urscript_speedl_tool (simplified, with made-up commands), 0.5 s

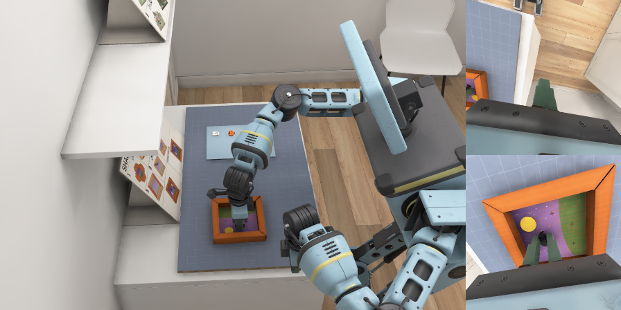R -11 1251 968, 0 100 0, -6 0 100, 15. L 142 1145 730, 0 100 0, 4 0 -100, 0. Base. Camera 1279, -2 70 72, 100 2 0

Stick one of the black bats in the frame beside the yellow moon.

right: speedl(in_tool([0.000, -0.001, 0.002, 0.00, 0.00, 0.00]), a=5)
right: rq_move(186)
left: speedl(in_tool([0.000, 0.000, 0.000, 0.00, 0.00, 0.00]), a=5)
left: rq_move(255)
set_base([0.000, 0.000, 0.000])
